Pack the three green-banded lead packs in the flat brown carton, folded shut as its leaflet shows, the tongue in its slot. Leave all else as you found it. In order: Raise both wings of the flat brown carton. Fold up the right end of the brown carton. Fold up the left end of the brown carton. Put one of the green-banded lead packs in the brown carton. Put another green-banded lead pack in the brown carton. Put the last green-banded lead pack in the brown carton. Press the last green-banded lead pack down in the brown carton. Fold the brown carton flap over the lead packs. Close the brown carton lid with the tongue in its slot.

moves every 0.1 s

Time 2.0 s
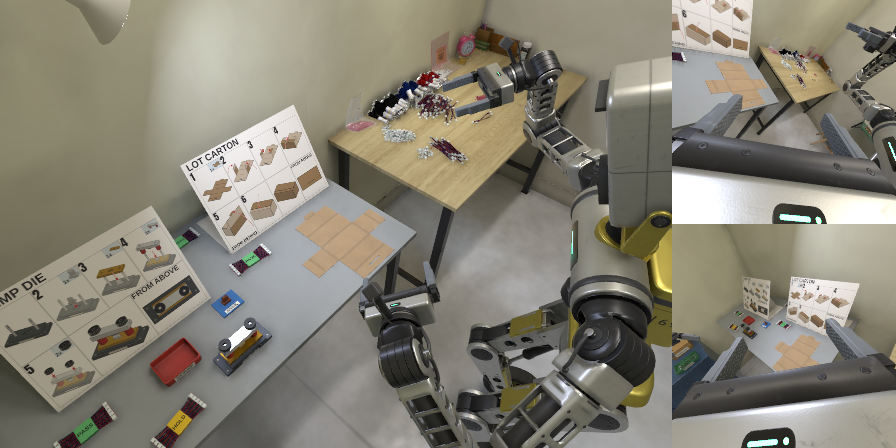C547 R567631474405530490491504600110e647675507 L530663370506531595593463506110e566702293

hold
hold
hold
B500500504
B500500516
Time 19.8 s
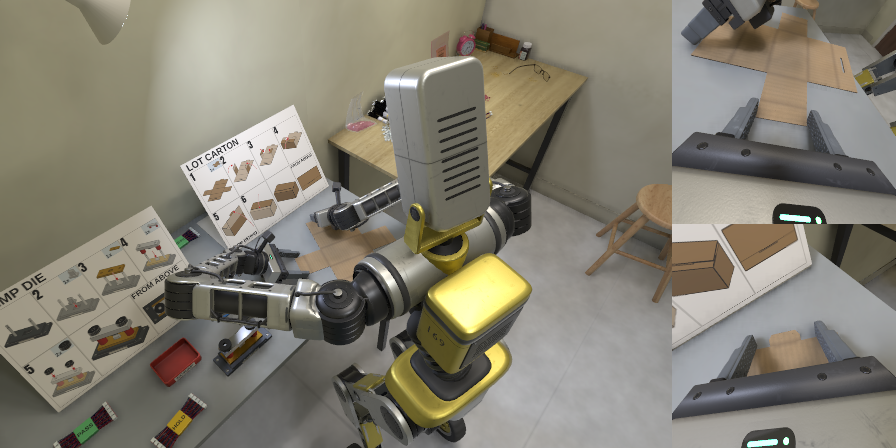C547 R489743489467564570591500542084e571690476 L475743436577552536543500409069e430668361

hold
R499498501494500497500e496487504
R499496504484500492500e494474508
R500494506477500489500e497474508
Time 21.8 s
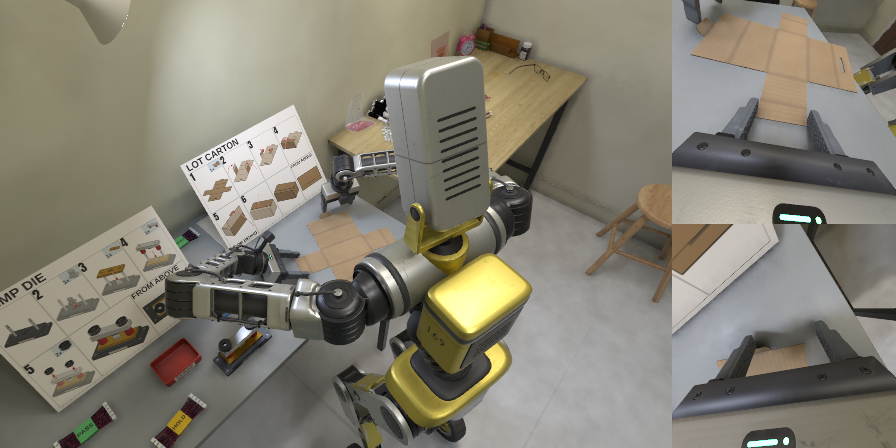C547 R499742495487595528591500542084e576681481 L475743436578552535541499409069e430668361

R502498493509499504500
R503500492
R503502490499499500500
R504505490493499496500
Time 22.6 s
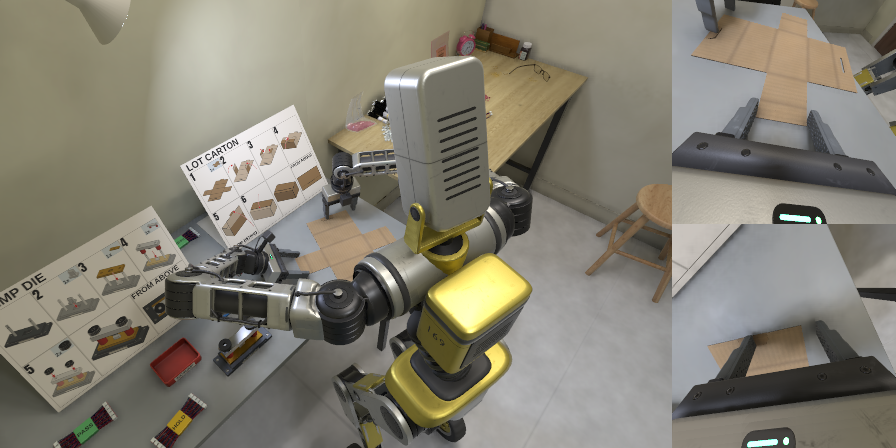C547 R501744489496600509591500542084e575681480 L475743436577552536542500409069e430668361

R501504498
R503496500502500501500
R505484501509500504500
R509475503513496506500
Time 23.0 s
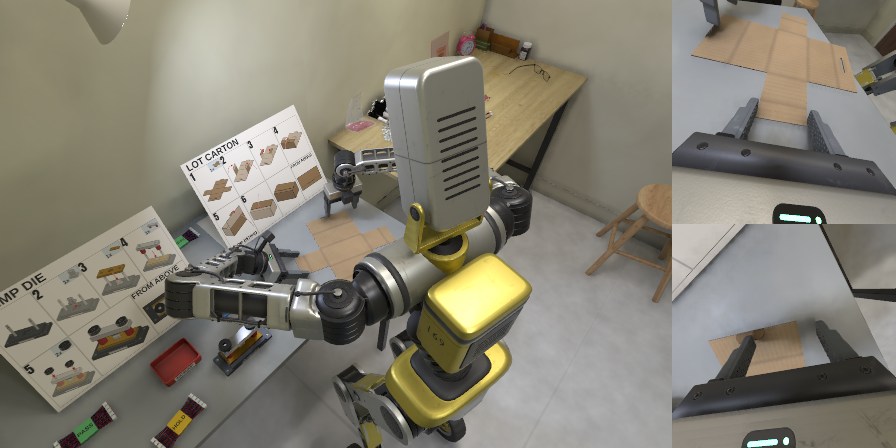C547 R502740489492599514590501543084e577680481 L475743436577552536543500409069e430668361

R514477500513489507500
R518484496510482508500
R519492492507474508500
R518497489505470507500
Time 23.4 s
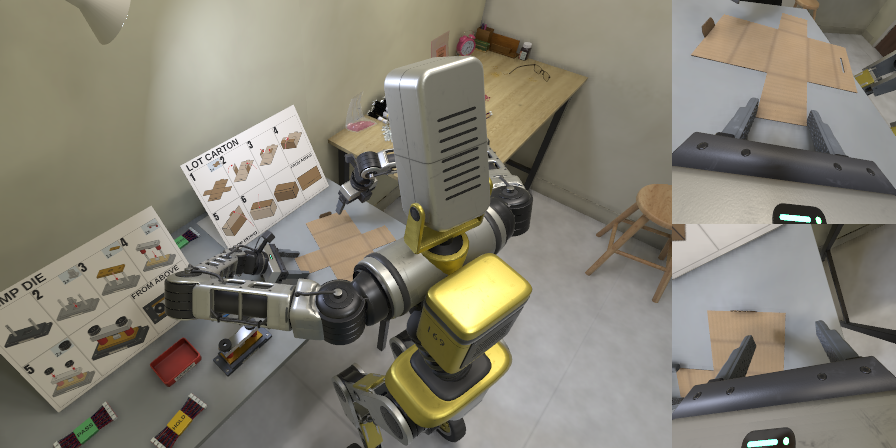C547 R510734487475594522572503569084e593677484 L475743436577552536543500410069e430668361

R518499487504469507500
R518499486504469507500
R519499486504469507500e540492494
R519498486504468507500e537491492
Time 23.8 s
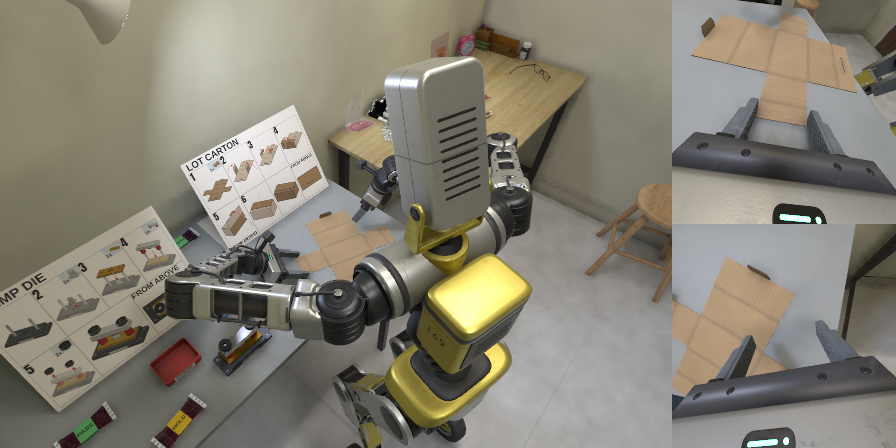C547 R518734481456589512533503594084e611675482 L475743436577552536543500410069e430668361

R519498486504468507500
R520500485503470509500
R521502484501472513500
R521502484499476516500
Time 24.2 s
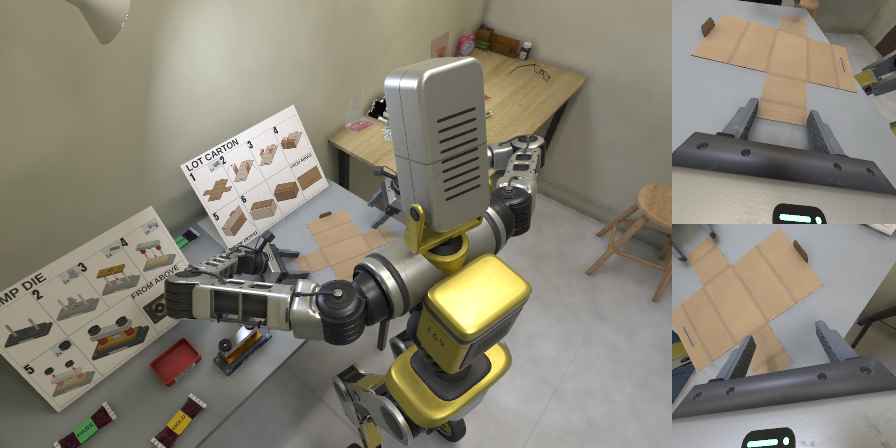C547 R527734475441580492490502599084e628673477 L475743436577552536543500410069e430668360

R519503485497481517500
R517503486496485517500
R516505487496486517500
R517508487496485517500e517512484
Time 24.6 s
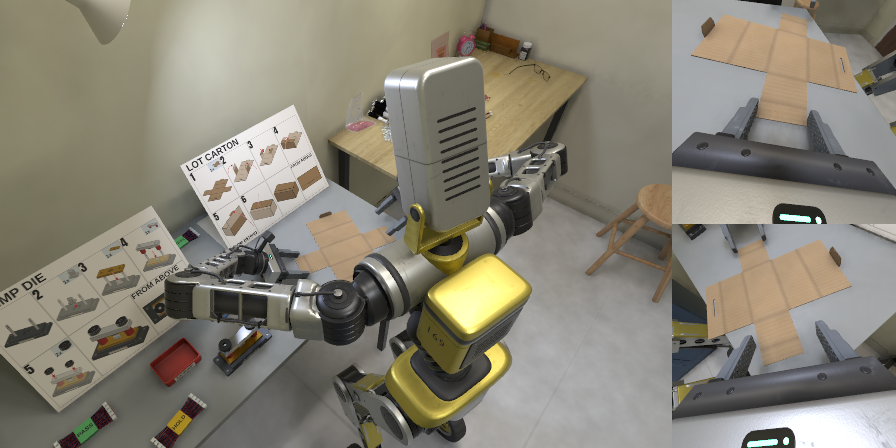C547 R534735469428565475469503595084e639674469 L475743436577552536543500410069e430668360

R514511489497488515500e510517487
R509516493498493509500e503517492
R503518497500496504500e498512498
R501517499
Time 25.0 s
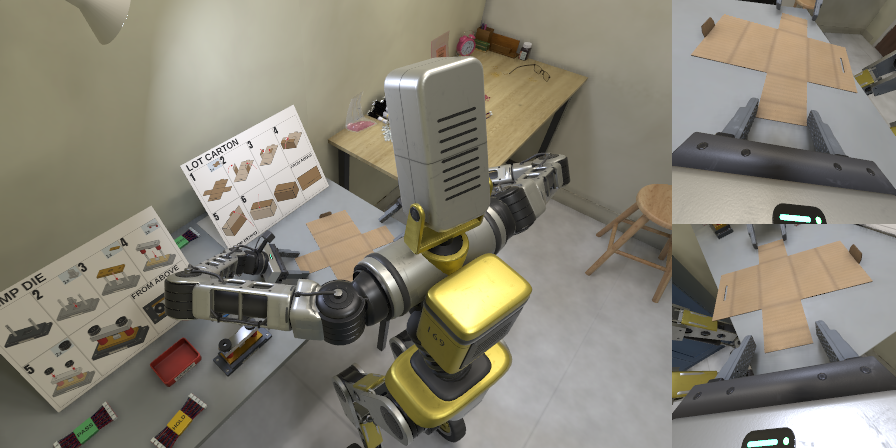C547 R538741467423553464458500591084e642680466 L475743436577552536543500410069e430668360

R500512499
R500506499
hold
hold
R500505499500500499472
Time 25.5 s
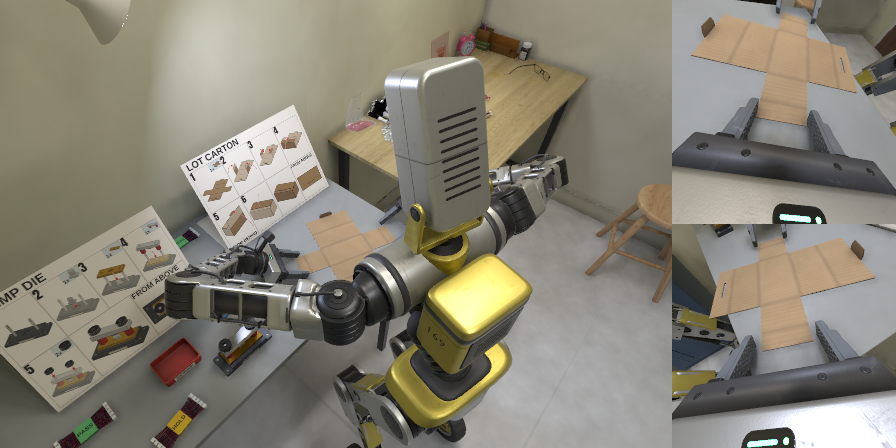C547 R538743467423553464457500590084e641681466 L475743436577552536543500410069e430668361

hold
hold
hold
R500501500506500502500 L498498502505500503500
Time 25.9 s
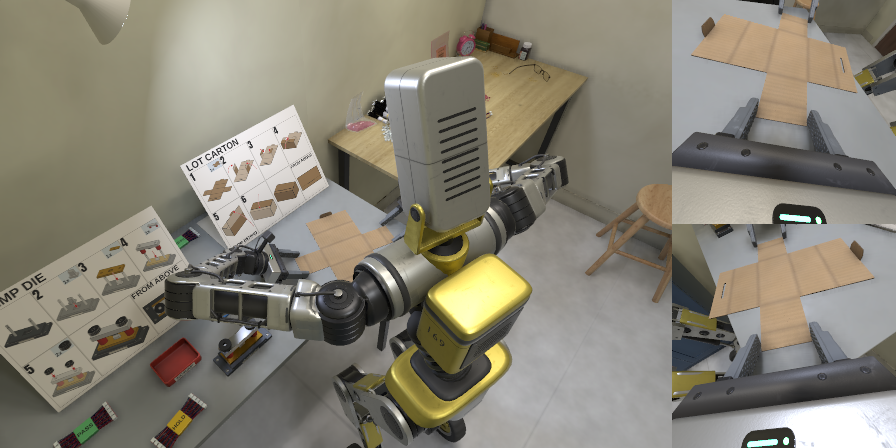C547 R538743467423552464458500591069e641681466 L475743436577552536542500409069e430668361

R499494503517500507500 L496493504516500508500
R498488505526500511500 L494489506526500512500
R498486504530500512500 L494488505529499513500
R499488503529500512500 L496489503528499513500
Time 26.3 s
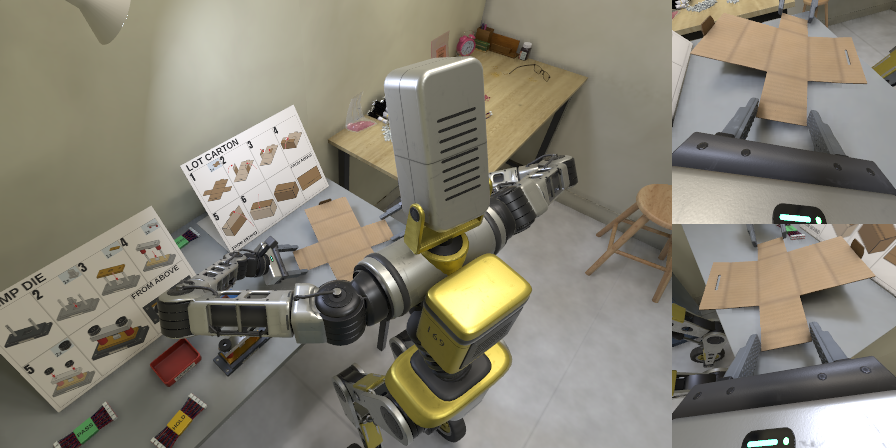C547 R537739468415549481461466585069e646679462 L473739438570549552539535415069e429671351

R500490503527499511500 L496490503526498512500
R500492502524499510500 L497492502523498510500
R501496501516499506500 L497496501515499507500
R501499500506500502500 L497499500505499502500
